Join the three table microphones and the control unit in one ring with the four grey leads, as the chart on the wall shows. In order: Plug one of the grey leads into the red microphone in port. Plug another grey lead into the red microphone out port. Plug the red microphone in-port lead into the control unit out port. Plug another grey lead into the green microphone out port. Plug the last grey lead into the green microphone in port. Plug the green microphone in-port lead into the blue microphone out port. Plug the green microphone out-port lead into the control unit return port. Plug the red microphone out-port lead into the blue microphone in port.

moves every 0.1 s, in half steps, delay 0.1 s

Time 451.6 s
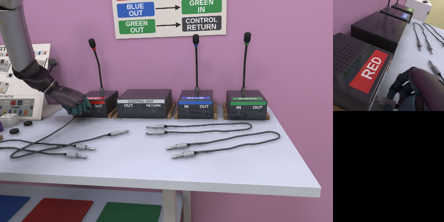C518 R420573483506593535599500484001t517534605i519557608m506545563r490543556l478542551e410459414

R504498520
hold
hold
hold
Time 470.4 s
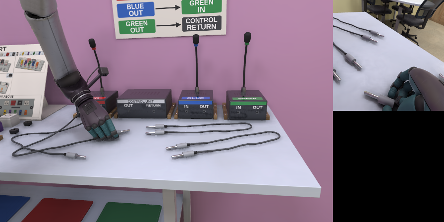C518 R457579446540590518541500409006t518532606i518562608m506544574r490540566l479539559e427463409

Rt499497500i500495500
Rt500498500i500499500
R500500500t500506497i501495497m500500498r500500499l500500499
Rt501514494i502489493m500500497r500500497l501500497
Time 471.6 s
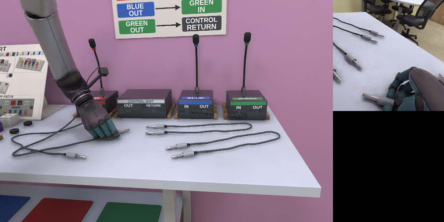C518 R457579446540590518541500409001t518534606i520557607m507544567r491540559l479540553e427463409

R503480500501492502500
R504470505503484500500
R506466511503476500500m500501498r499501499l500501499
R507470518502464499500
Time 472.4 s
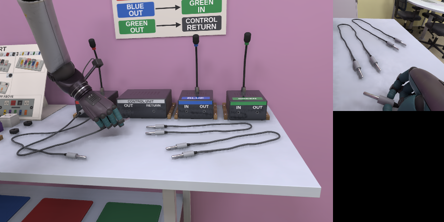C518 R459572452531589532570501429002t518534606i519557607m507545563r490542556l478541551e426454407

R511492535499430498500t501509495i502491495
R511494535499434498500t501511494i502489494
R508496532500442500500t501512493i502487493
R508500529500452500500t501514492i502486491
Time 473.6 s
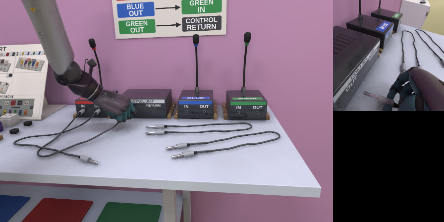C518 R461573464507590543599500484002t518534606i518557608m507546562r490543556l478542550e427449405

R502498499
R503500503
R503504510
R503506516
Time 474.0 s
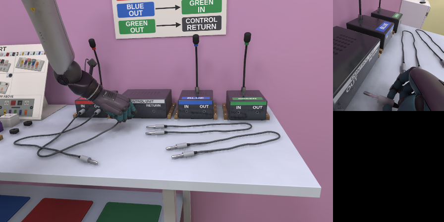C518 R461573465507590543599500484002t518534606i518557608m507545563r490543556l478542550e427449405

R502504519
R502500519
R503500516
R503498513
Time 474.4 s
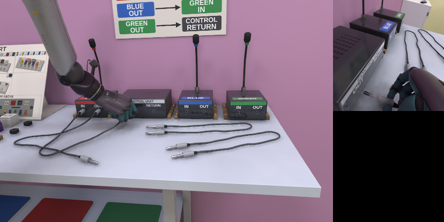C518 R462574468507590543599500484002t518534606i518557608m507545563r490543556l478542550e427451406

R502498512
R502498512500498500500
R502498512497498500500
R502498509
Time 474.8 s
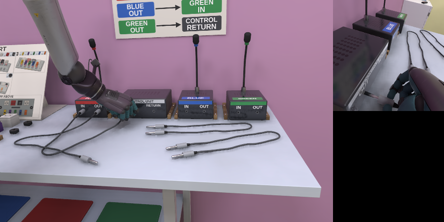C518 R462574470507590543599500484002t518534606i518557608m507545563r490543556l478542550e427452406

R502496509496500501500
hold
hold
hold
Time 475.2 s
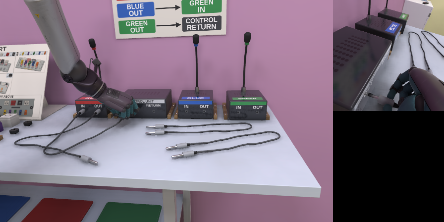C518 R462573472506591541599500485002t518534606i518557607m507545563r490543556l478542550e427453406

hold
R502498506
R503498513
R502498519
R504498520t501508496i502492496l500500501
R502498522t501510495i502490495
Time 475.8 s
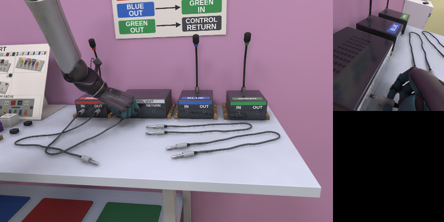C518 R463573473506591541599500484002t518534606i518557607m507545563r490543556l478542550e428454406

R503498523t501512494i502488494
R503496526t502513493i502487493
R504498527t504515492i503485492
R504498527t505516491i503484490
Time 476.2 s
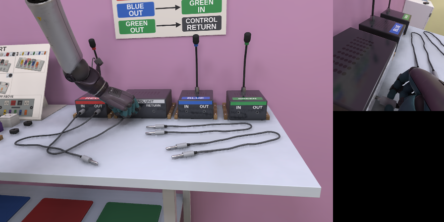C518 R463574476507591541599500484001t515535605i518557607m507545563r490543556l478542551e428455407

R503498523
hold
Rt505516491
hold
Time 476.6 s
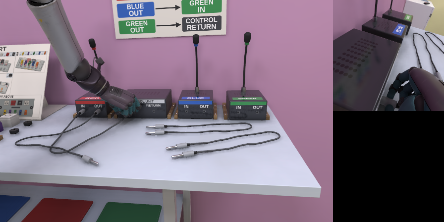C518 R463574478507591541599500484001t515535605i519557608m507545563r490543556l478542551e428457407

hold
R503496516
R502496519
R504496520
R503496516
hold
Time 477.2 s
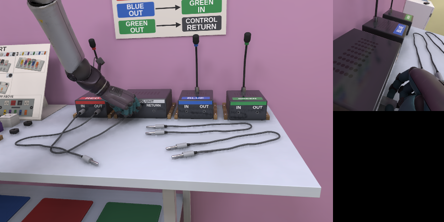C518 R463574479507591541599500484001t515535605i519557608m507545563r490543556l478542551e428457407

hold
R501496504
R499496496t504512494i502487492
R499496493t501504498i500495498
Rt499499500i500501500
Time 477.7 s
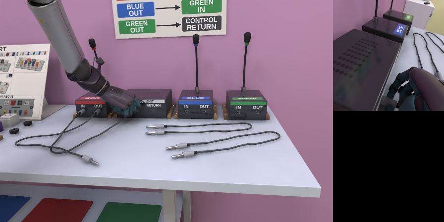C518 R463574479507591541599500484001t515535605i519557608m507545563r490543556l478542551e428457407

Rt499497500i500503500
Rt499495500i500504500
hold
hold
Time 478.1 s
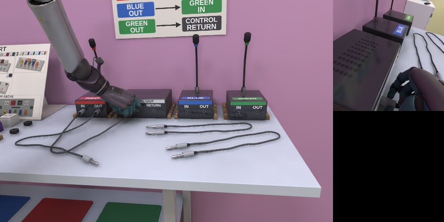C518 R463573478506591541599500484005t514532605i519560608m507545563r490543556l478542551e428456407

Rt502500500i500503499m500499505r500498504l501498502
Rt503500501i500502500m500498507r500499503l501499503
R499488493i499502500m500498508r500498507l501498506
R497476487m500500506r500499504
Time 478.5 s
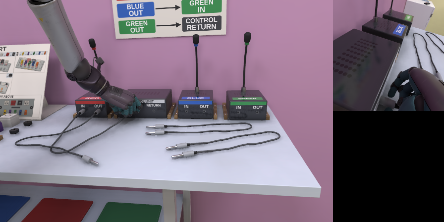C518 R463573478506591541599500484009t515530606i518564607m507543567r490542558l478540553e428456407

R491466476504498499500m500501504l500499503
R486466467m500501503r500500502l500500502
R482474458504498499500t501500500r500500502
R481482454l501500502e485464491
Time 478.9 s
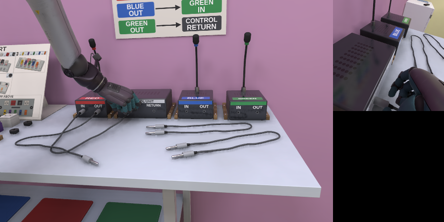C518 R462569475506590542599500485009t517530606i518565608m507543573r490541563l478539557e427450405

R485490466r500500502
hold
Rr500499501
R500500497r500499501
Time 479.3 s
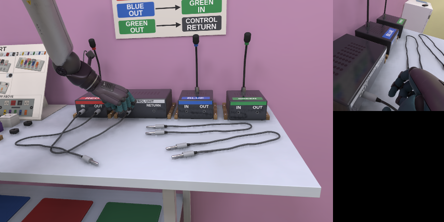C518 R459567469506590543599500486009t518530606i518565608m507543574r490541565l479539559e425445404

hold
R503500500
R513506523
R525514544
R522522546
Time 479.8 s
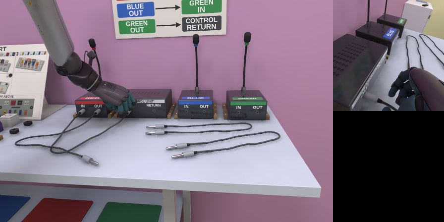C518 R461567471506590543599500486009t518530606i518565608m507543574r490540566l479539559e425446404

R514526533
R505524516
R501522507
R501514504
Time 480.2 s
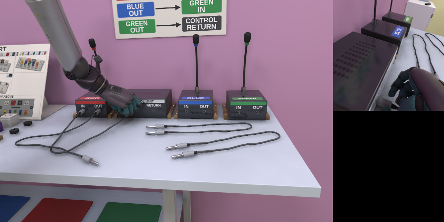C518 R463572477506590543599500486009t518530606i518565608m507543574r490540566l479539559e427453407

R500510500
hold
hold
hold
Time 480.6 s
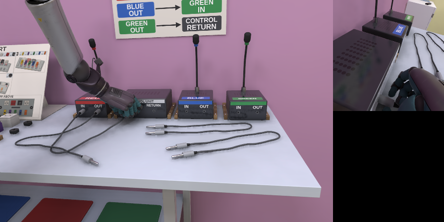C518 R463574478506590543599500486009t518530606i518565608m507543574r490540566l479539559e427455407

Rt500505500i501495500
hold
Ri501495500
Rt500497500i500495500
Rt500497500i500497500
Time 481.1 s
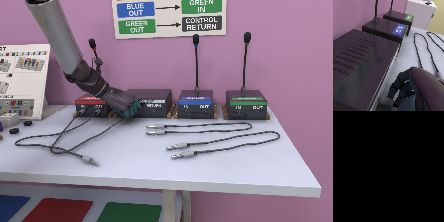C518 R463574478506590543599500486003t518533607i518560608m507543574r490540566l479539559e427455407

Rt501505497i501493496m500500499r500500499l500500499
Rt502515493i503488492m500500497r500500497l500500498
R499500498t502520489i504483488
Rm500500497r500500497l501500497
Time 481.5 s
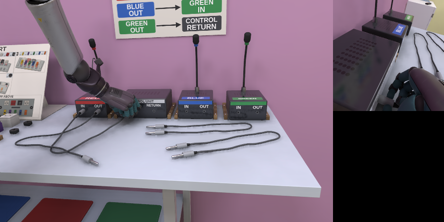C518 R463574477506590543599500485002t519534605i521557607m507544572r490540564l479539558e427456407

Rt501519489i501481487m500500497r500500497
Rt502518490i503481488m500500497r500500497l501501498
Rm500500497r500500497l500500498
Rm500500497r500500497l500500498
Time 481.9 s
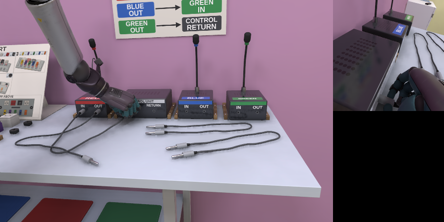C518 R463574478507590543599500486000t518535605i519557607m507544568r490540561l479540555e427456408

hold
Rm500500497r500501498l500501498
hold
hold
R499500498m500501498r499501499l500501499
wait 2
R499500506i504481487r500501499l500501499
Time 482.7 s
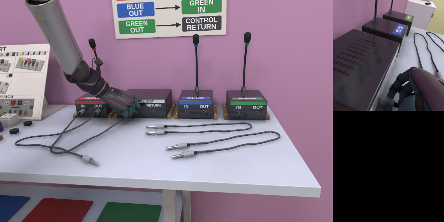C518 R463574478507590543599500485001t518535606i519557608m507545563r490541557l478541552e426456408

R500500510
R500498510
Rr500501499
R500498510
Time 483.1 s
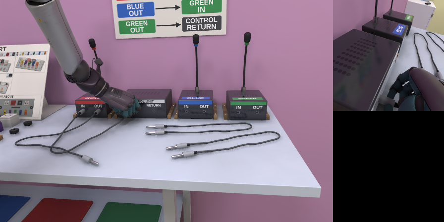C518 R463574478507590543599500485001t517535605i519557607m507545563r490542556l478542551e427456408

R502498512
hold
R502498512
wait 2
R498498501
R498498491t503514493i503486491
R498498491t501505498i501494498
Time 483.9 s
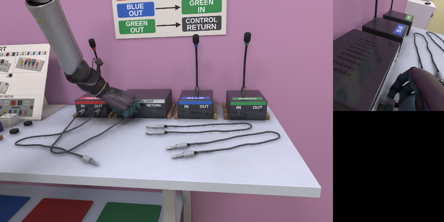C518 R463574478507590543599500485001t517535605i519557607m507545563r490543556l478542551e427456408

Rt499499500i500501500
Rt499497500i500503500
Rt499495499i500504499
hold
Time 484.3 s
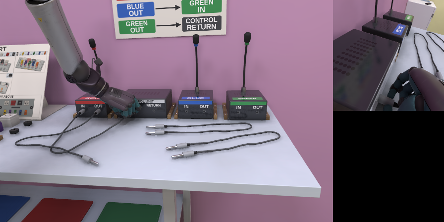C518 R463574477506590543599500486004t517533606i518559608m507545563r490543556l478542551e426455408

Ri499502500
Rt500500501i499503500m500499504r500498502l500499501
Rm500499506r500498506l501498505
Rt501500501i500502500r500500505l500498504
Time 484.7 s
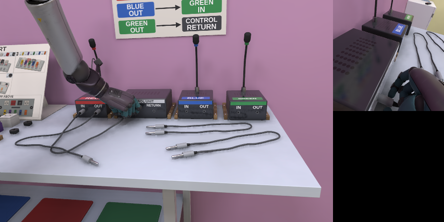C518 R463574477506590543599500486009t517529605i518563607m507544563r490542556l478542551e426455407

Rm500500506r500499504l501498504
Rm500500506r500500502l500499504
Rr500500502l501499504
Rr500500502l500500503
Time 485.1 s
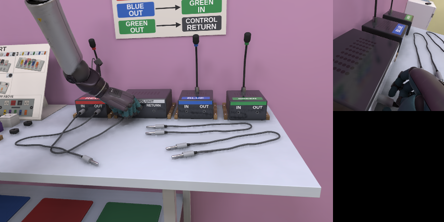C518 R463574477506590543599500486009t517530606i518564607m507543571r490540562l479539556e426455407

R499496496t500498500i500502500r500500502
R496486483502496496500r500500502
R489472465500492490500r500500502
R482464443499484480500
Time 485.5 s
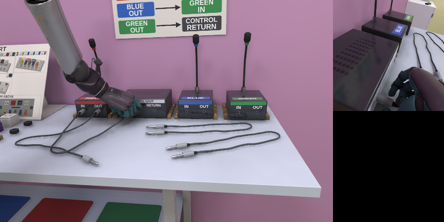C518 R463573477507590543599499486012t517528606i518566607m507544574r490541564l478539559e426455407

R475462428497478471500
R466466414497466464500
R461468408497456461500
R458472408498446463500
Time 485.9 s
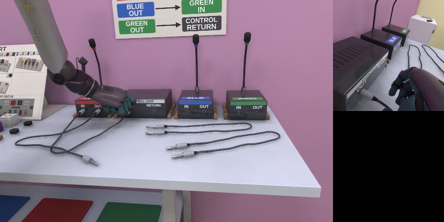C518 R459567465515589544599484498012t518528606i518566607m507544574r490541566l478539559e420446407

R457474412499440470500
R457480419500436477500
R458482426500434482500
R464486434500434487500
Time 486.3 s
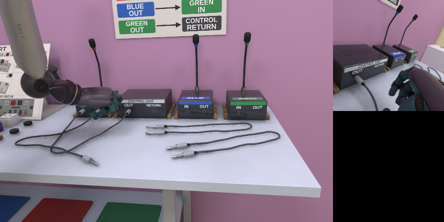C518 R452562450517586548589466531012t518528606i518566607m507544574r490541566l478539559e418442405

R468488441499434493500
R472488450496434498500
R475490456494434502500
R480490462493436503500
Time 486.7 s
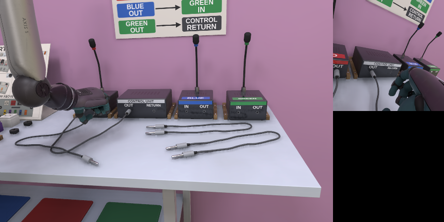C518 R446560440502586551568461563012t518528606i518566607m507544574r490541566l478539559e424441402

R484492467491436508500
R489492473488436507500
R491494479484436508500
R495494484481436508500
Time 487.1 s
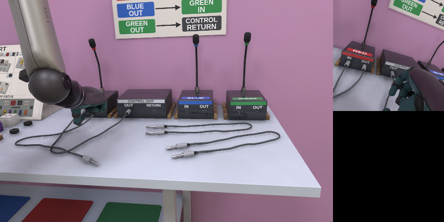C518 R441559434481588543540467586012t518528606i518566607m507544574r490541566l478539559e430438397

R496494488479438509500
R499496493474438509500
R500496497472438507500
R503496500471444506500
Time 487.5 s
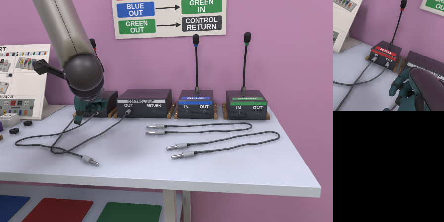C518 R439558431463591521507480598012t518528606i518566607m507544574r490541566l478539559e432435394

R501498502474452506500
R501498502478464505500
R501500502481474502500
R501498502488484502500
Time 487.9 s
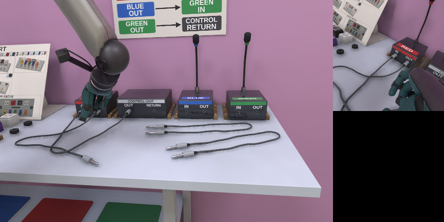C518 R439558431458591495478495597012t518528606i518566607m507544574r490541566l478539559e429437398

hold
hold
hold
hold
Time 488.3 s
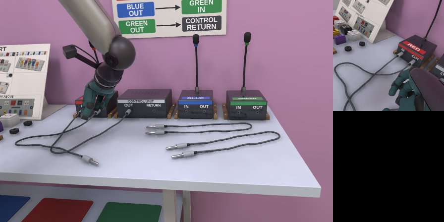C518 R439558431458590487471500596012t518528606i518566607m507544574r490541566l478539559e427438399

B501494500
B502483500
B504471500
B505459500
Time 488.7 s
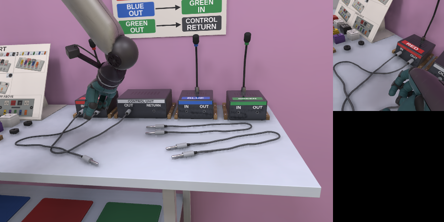C518 R443558430458590487471500596012t518528606i518566607m507544574r490541566l478539559e430438399

B506450499
B507442499
B508436499
B509433500
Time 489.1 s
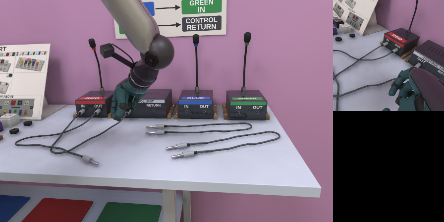C518 R465558426458590487471500596012t518528606i518566607m507544574r490541566l478539559e450439395

B509432500
B508434500
B508437499
B507443499
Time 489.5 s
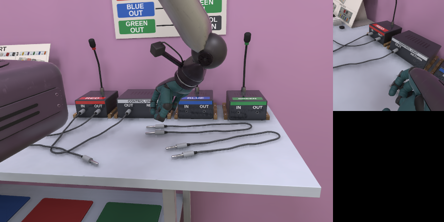C518 R493558421458590487471500596012t518528606i518566607m507544574r490541566l478539559e477438390

B506451500
B505461500
B504472500
B502484500
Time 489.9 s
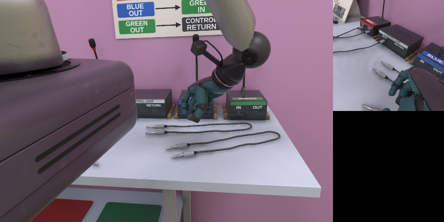C518 R512558418458590487471500596012t518528606i518566607m507544574r490541566l478539559e498438386

hold
hold
hold
hold
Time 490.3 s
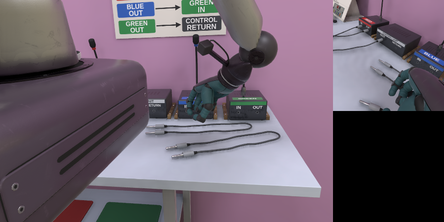C518 R514558417458590487471500596012t518528606i518566607m507544574r490541566l478539559e502438386

hold
hold
hold
hold
R498506488504504499500
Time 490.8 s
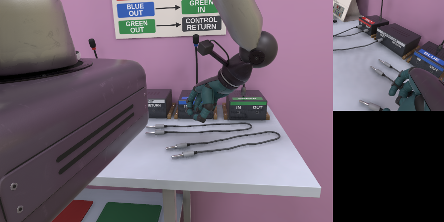C518 R514558417458590487471500596012t518528606i518566607m507544574r490541566l478539559e502438386

R497516484507506499500
R494534492505504496500
R494548508497500497500
R497552513496496498500
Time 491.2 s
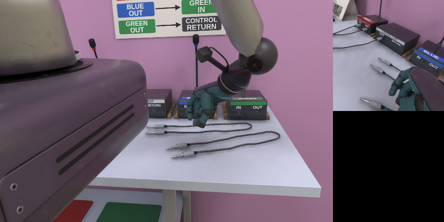C518 R514561416458590491473498596012t518528606i518566607m507544574r490541566l478539559e504439385

R502546506496496501500
R504528499
R503512497500498503500
hold
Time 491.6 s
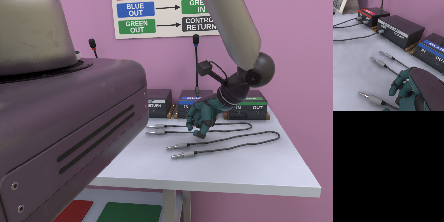C518 R514569417458590487471500596012t518528606i518566607m507544574r490541566l478539559e505446388

hold
hold
R488510504
R476522509
R468532511
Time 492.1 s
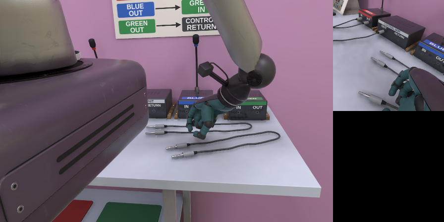C518 R514569417458590487471500596012t518528606i518566607m507544574r490541566l478539559e506447389

R469534510500500497500
R478532505
R484528503
R490526498
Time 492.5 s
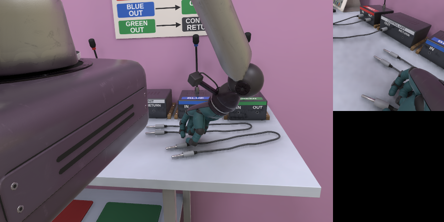C518 R509575420458590487471500596012t518528606i518566607m507544574r490541566l478539559e505451391

R493520498
R495514497
R497508497
hold
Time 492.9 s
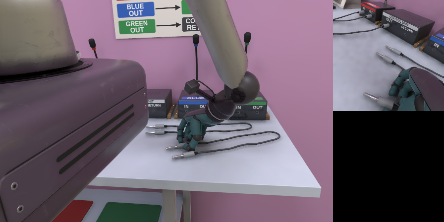C518 R507579420459590487471500596012t518528606i518566607m507544574r490541566l478539559e505454392

R500502497
Rt500505501i500496501
hold
R499500498i500496501
